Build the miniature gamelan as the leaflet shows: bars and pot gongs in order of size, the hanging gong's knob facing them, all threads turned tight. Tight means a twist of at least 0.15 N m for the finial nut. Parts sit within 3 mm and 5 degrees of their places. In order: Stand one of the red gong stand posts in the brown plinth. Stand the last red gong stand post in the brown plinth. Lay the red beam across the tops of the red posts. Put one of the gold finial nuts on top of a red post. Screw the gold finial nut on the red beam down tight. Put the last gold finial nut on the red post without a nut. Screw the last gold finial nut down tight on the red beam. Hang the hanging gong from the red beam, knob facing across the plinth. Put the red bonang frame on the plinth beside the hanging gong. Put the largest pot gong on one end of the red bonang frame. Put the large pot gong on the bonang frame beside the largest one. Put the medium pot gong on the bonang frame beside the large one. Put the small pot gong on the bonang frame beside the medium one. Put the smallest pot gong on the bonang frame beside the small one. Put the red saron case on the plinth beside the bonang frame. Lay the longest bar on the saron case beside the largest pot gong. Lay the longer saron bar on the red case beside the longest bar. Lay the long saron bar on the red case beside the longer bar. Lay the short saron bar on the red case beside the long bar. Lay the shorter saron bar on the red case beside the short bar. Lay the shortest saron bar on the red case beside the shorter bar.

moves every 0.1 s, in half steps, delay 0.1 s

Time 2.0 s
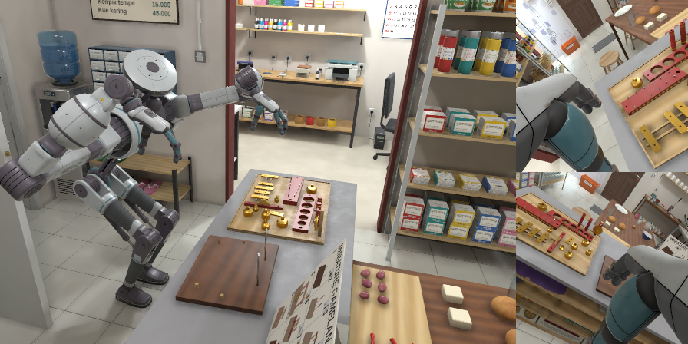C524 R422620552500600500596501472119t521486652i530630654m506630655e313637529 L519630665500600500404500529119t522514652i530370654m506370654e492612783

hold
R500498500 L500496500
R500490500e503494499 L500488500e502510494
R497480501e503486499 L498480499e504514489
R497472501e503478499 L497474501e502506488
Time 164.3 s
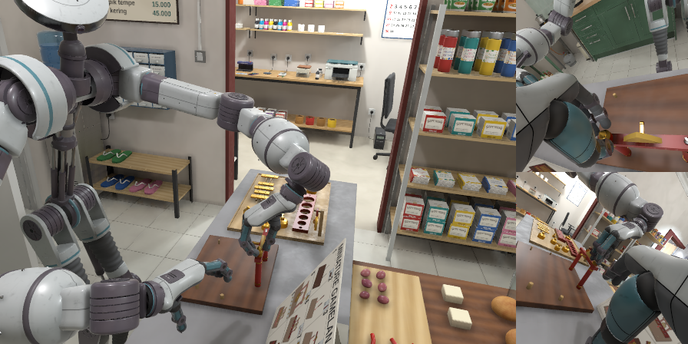C524 R476656415533588535559452565119t521486652i530630654m506630654e339637397 L510649462500600501592499539017t523461653i534423654m508424653e487583562

L497500501496408500500e516500620
L497500501495410502500m500499500
L497498501495414502500e511460590
L497500501496424500500
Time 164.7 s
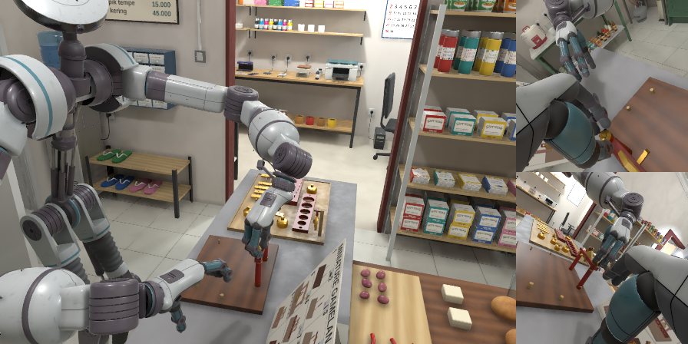C524 R476656415533588535559452565119t521486652i530630654m506630654e339637397 L509649462500600501547499588019t522461653i534422654m509423654e491582586

L497498501496434500500e506442547
L496502500497446501500
L498500499497470501500
L498502499498490499500
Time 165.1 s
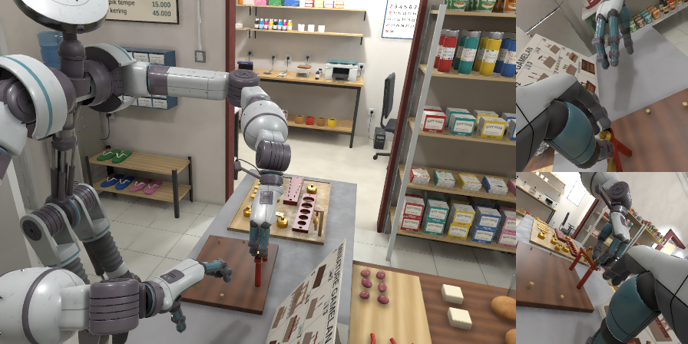C524 R476656415533588535559452565119t521486652i530630654m506630654e339637397 L509649462499600500504500600019t522461653i534422654m509422654e492570595

hold
hold
L500498500
L500498500
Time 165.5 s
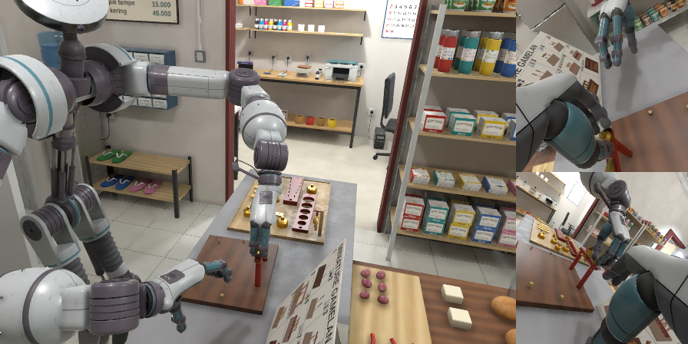C524 R476656415532588535559452565119t521486652i530630654m506630654e339637397 L509649462500600500503500600019t522461653i534422654m509422654e492569596

hold
hold
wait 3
L499498502
hold
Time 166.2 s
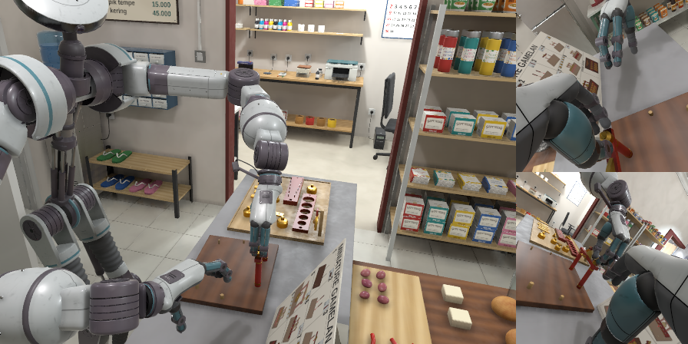C524 R476656415532588535559452565119t521486652i530630654m506630654e339637397 L509649462500600500503500600019t522461653i534422654m509422654e492569596

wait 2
Li500501500m500501500
Lt500496500i500504500m500504500
hold
Li500504500m500505500
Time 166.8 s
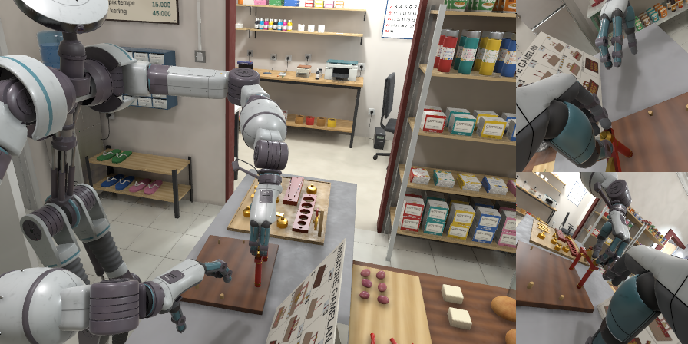C524 R476656415532588535559452565119t521486652i530630654m506630654e339637397 L509649462500600500503500600013t522459653i534425654m509425654e492568597

Lt500497500i500504500m500505500
Lt500497500i500504500m500505500
Li500504500m500499499
Lt499502500i500505500m500499499
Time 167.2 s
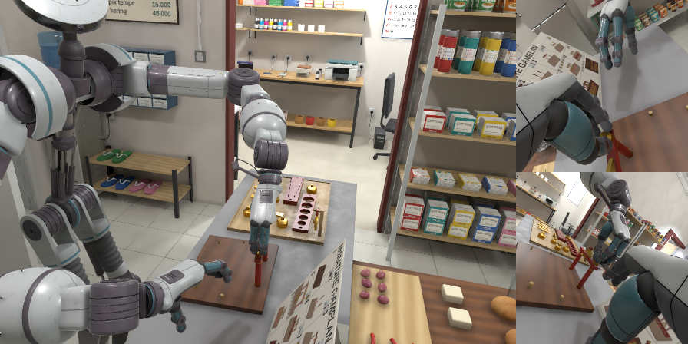C524 R476656415532588535559452565119t521486652i530630654m506630654e339637397 L509649462500600500503500600007t522456653i534430654m509428655e492568596

Li500505500
Lt499500500i499500500
Lt501490497i499503498m499505498
Lt502480494i498508496m499509496
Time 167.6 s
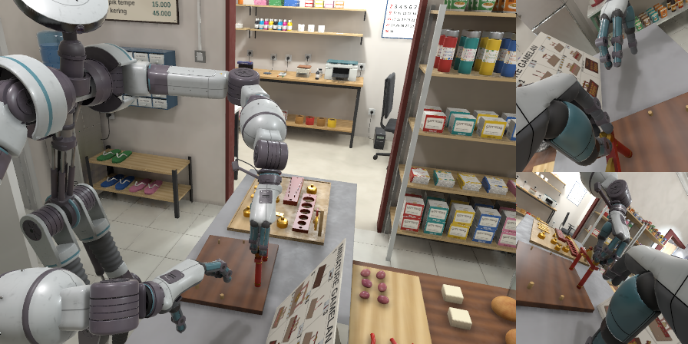C524 R476656415532588535559452565119t521486652i530630654m506630654e339637397 L509649462500600500503500600006t521456653i533432655m509427654e492568596

Lt503477492i498510495m499511495
Lt502483494i498507497m499509496
Lm499510496
L500508500t502484495
L500518500t502482494i498509497m500511495
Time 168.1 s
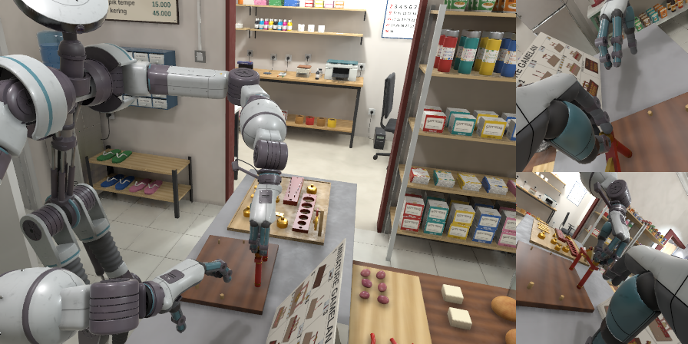C524 R476656415532588535559452565119t521486652i530630654m506630654e339637397 L509649462500600499503501600003t521453652i533433654m508427654e492569597

L500528500t503479492i498510496m500512494
L500538500t503476491i498511496m500514494
L500542500t504475490m499513494
L500546500
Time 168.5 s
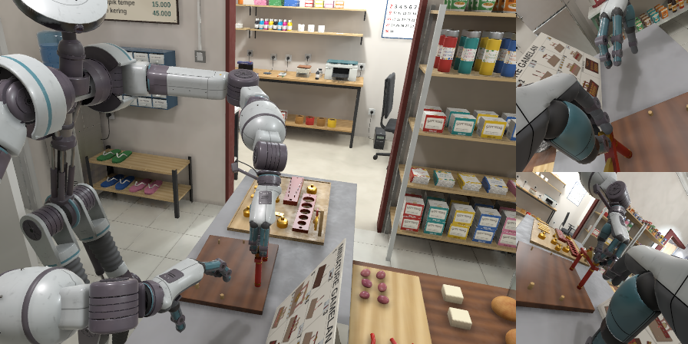C524 R475656416532588535559452565119t521486652i530630654m506630654e339637397 L509650462500600498502502600003t521454652i534434653m509428654e492570597

L502548501
L502548501
hold
hold
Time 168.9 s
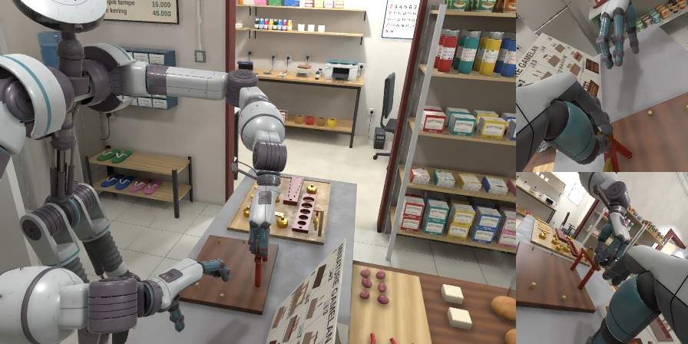C524 R475656416532588535559452565119t521486652i530630654m506630654e339638397 L509650462500600498502502600002t520454652i533436653m508428654e492571597

L502546501506526502500e496558488
L502546501504552501500e492584476
L502546501504566501500e492576459
L503546499504572500500e490558441
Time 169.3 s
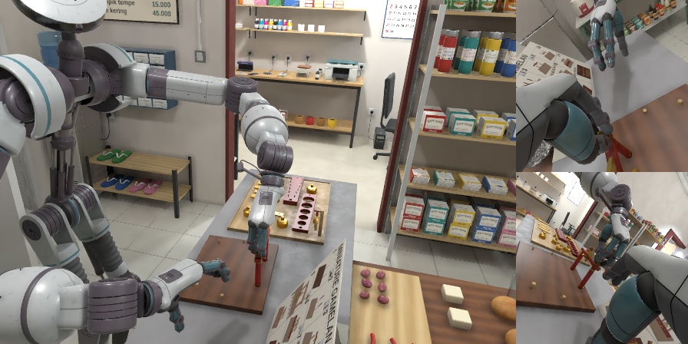C524 R475656416532588535559452565119t521486652i530630654m506630654e339638397 L509650462500600498520502598002t522453652i534435653m508428654e492578595

L501546498504574500500e491546428
L501546498504572500500e488534418
L501546498504552500500e491524434
L501546498504524500500
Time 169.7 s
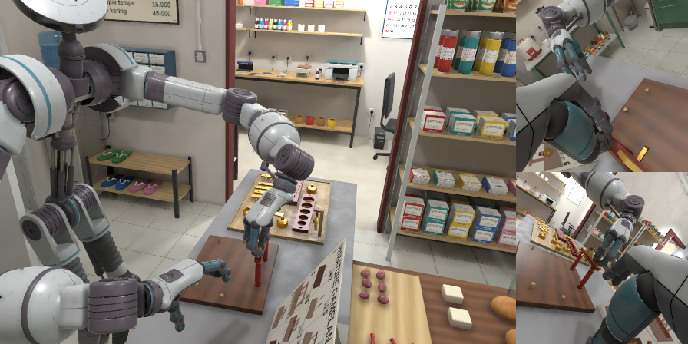C524 R475656416532588535559452565119t521486652i530630654m506630654e339638397 L509650462500600497566502575001t525453652i534435653m508429653e490585582

L500546500
L500546500504502500500
Lt499479492i497508497m500509496
L500528500t499490497i499504498m500504498
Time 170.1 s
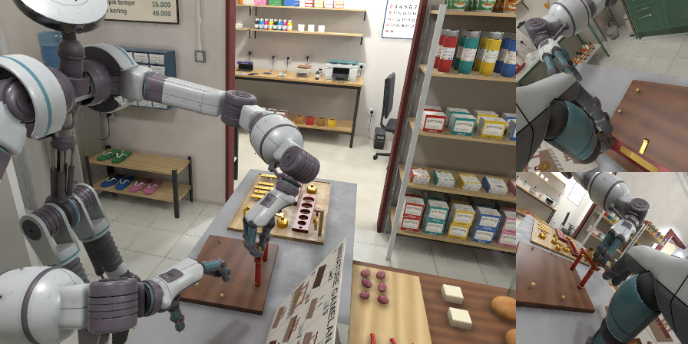C524 R475656416532588535559452565119t521486652i530630654m506630654e339638397 L509650462499600498573502568000t526453652i534435653m508430653e490585578

L500502500t500501500i501500500m500499500
L500494500i501500500
Lt500501500i500499500m500499500
Li499499500m500499500
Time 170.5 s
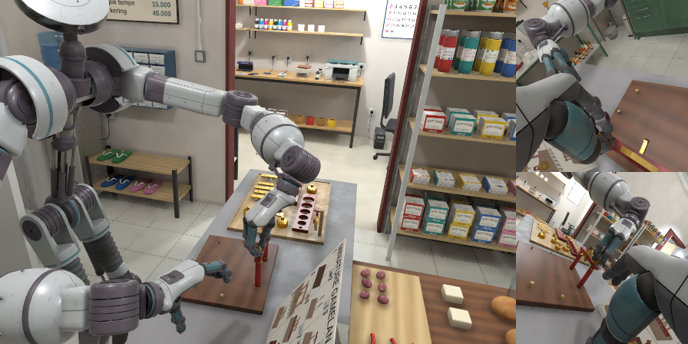C524 R476656415532588535559452565119t521486652i530630654m506630654e339637397 L509649462499600500574501568003t527455652i535434654m507429653e490584579

Lt500502500i499498500m500498500
L500504500500476500500t500504500i500496500m500496500e503492527
L502506501500442500500m500497500
L501504503500424500500t499502500i500497500
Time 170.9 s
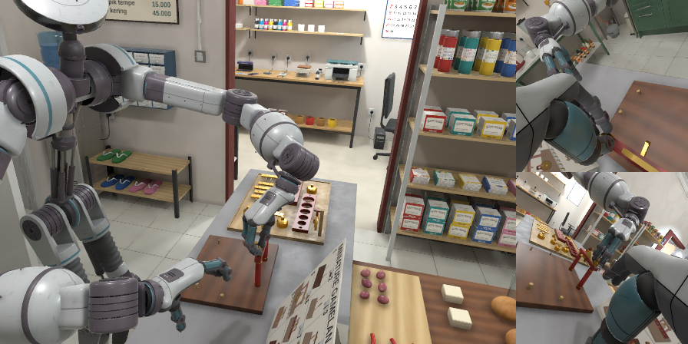C524 R476655415533588535559452565119t521486652i530630654m506630654e339637397 L509648462500600500569500572008t526457652i534431654m507427653e490583581

L497502503497424501500t499500500e508458569
L496502500496440500500
L497502501497468501500e503470525
L498506499
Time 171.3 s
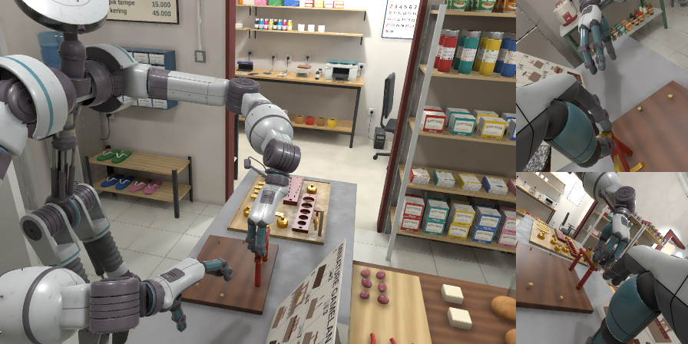C524 R476655415533588535558452565119t521486652i530630654m506630654e339637397 L509648462500600500524500597012t526459652i534428654m507425653e492575594

Lt498502501i500496501m501499501
Lt497502501i500495501m501498501
Lt497502501m501498501
Lt498501500
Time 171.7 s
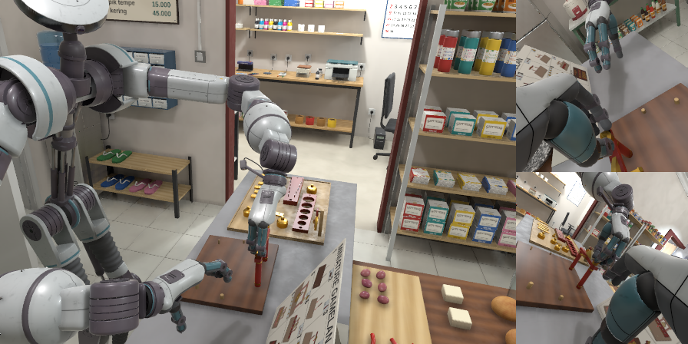C524 R476655415533588535559452565119t521486652i530630654m506630654e339637397 L509648462499600500520500598016t523460653i534424654m508424654e492574595

L497506501i500499500
Lt499501500i500499500m501499500
hold
hold
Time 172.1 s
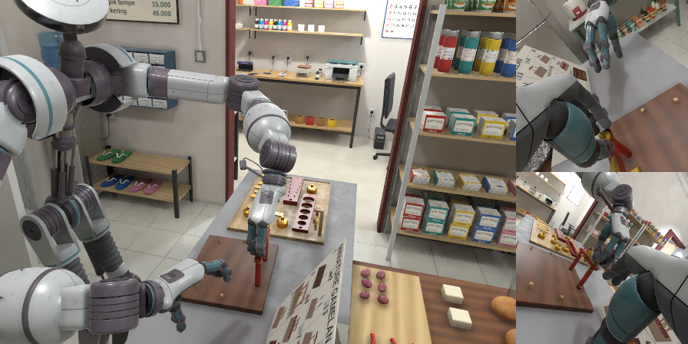C524 R476655415533588535559452565119t521486652i530630654m506630654e339637397 L509649462499600500520500598018t522461653i534423655m509423654e492574595

Lt500499500i500502500m500501500
L500502500t500495500i500505500m500505500
Li500505500
Lt499495500i500505500m500505500
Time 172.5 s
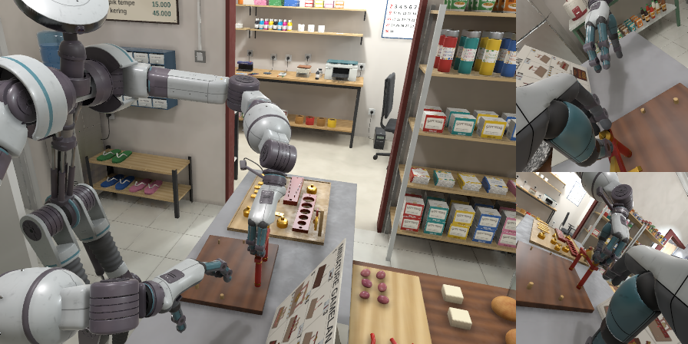C524 R476656415532588535559452565119t521486652i530630654m506630654e339637397 L509649462499600500520501598011t522458653i534427655m509426654e492574595

Lt499496500i500505500m499500500
Lt500496500i500506500
Lt500501500i500506500m500499500
Lt500496499i499502499m500502499
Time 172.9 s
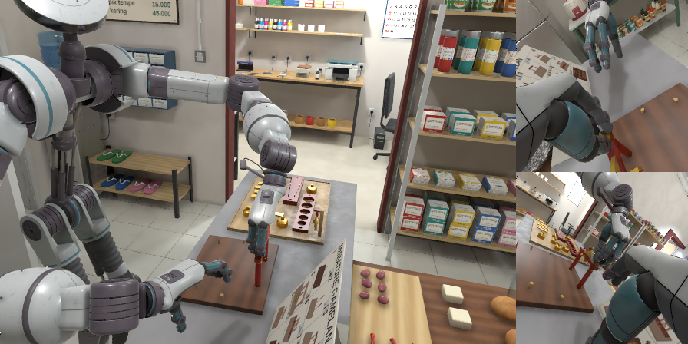C524 R476656415532588535559452565119t521486652i530630654m506630654e339638397 L509649462499600500520500598006t521455654i534432655m508426654e492574595

Lt502486495i498506497m500507497
Lt502480493i498508496m499510496
hold
L500508500i498507497
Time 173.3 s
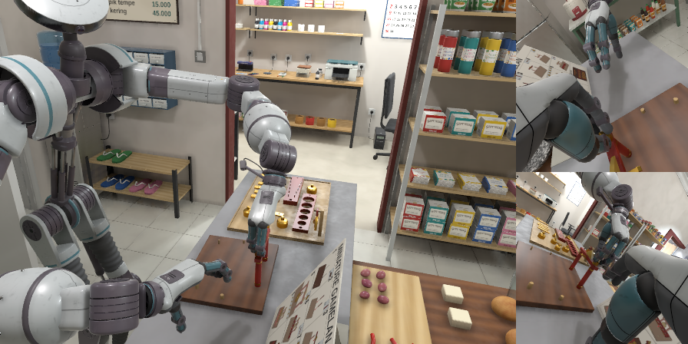C524 R476656415532588535559452565119t521486652i530630654m506630654e339638397 L509649462499600499520501598003t521453653i534434654m508426655e492574595

L500516500t502481493m500511495
L500526500t503478492i498507497m500513494
L502536501t504476490i498509496m500514493
L502542501t504474490i498510496m499514494
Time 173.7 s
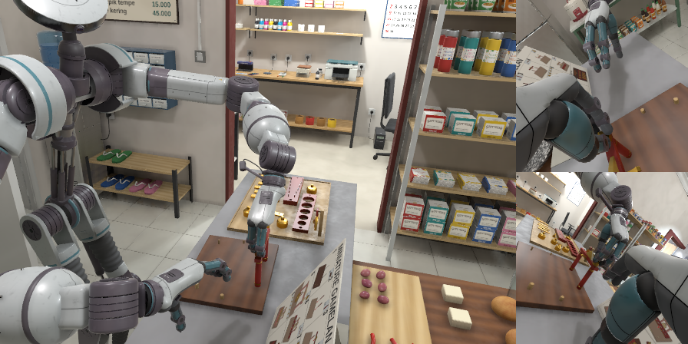C524 R475655415533588535559452565119t521486652i530630654m506630654e339637397 L509650462500600498520502598002t521453653i533435653m509426654e492575595

L502548501
Li497509496
L503548499t504477491i497506497m500513495
Lt504481493i498504498m500511496
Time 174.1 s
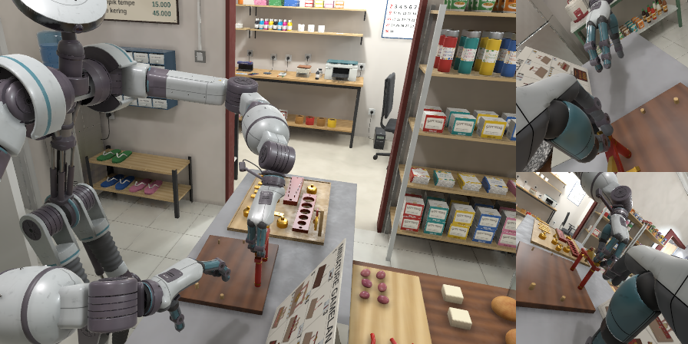C524 R475656416532588535559452565119t521486652i530630654m506630654e339638397 L509650462500600498520502598001t520453652i533437653m508426654e492576595

Lt503486495i499502499m501509497
L504548500504504500500t503490497i499500500m501507498
L504548500504526500500t502495499i500498501m501504499e496530477
L504548500504552501500t502496499i500497501e493546457
L505548498504566501500e491552439
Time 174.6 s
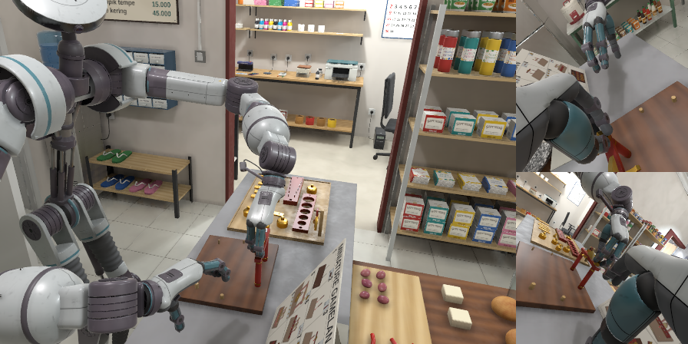C524 R475656416532588535559452565119t521486652i530630654m506630654e339638397 L508650462501600498527502596002t520453652i533436652m509426654e492577594

L505548498504572500500e490546426
L504548500504574500500e490536415
L503546499504572501500e487526410
L503546499504550501500
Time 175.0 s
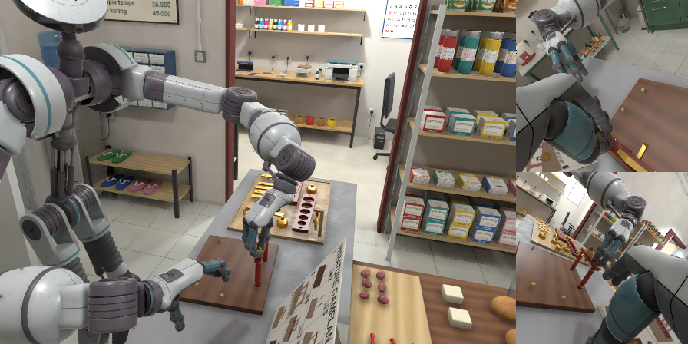C524 R475656416532588535559452565119t521486652i530630654m506630654e339638397 L509650462500600498571501571004t525453652i534433653m509426654e490583580

hold
hold
hold
L502520501t495497500
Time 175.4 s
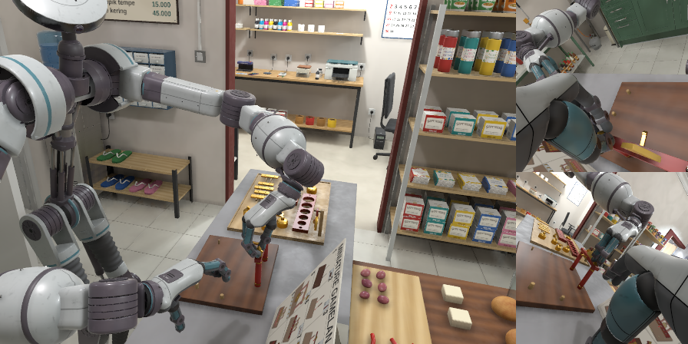C524 R475656416532588535559452565119t521486652i530630654m506630654e339638397 L509650462500600498584501555003t528453651i534431654m508428654e489583572

L502498501t498499500i500501500m500501500
L500494500t500501500i500500499m500500499
Li500499500
Li500498500m500499499
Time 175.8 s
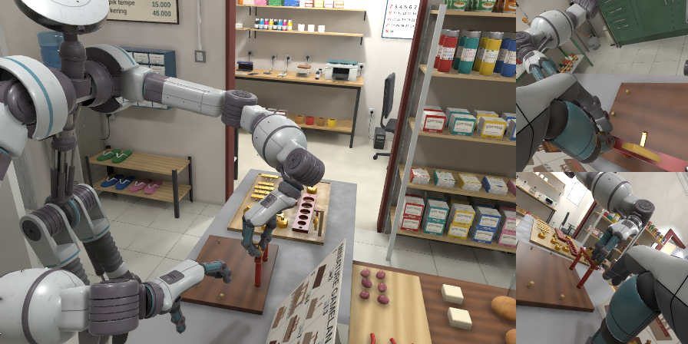C524 R476656415533588535559452565119t521486652i530630654m506630654e339638397 L509649462500600500584501554005t528454652i534431654m508427654e490583573

L497502501500494500500t500501499m500499500
L499504502500462500500t500502500i500497500m500497500e506494545
L499506502500426500500t500503500
L500504504499414502500e509480593
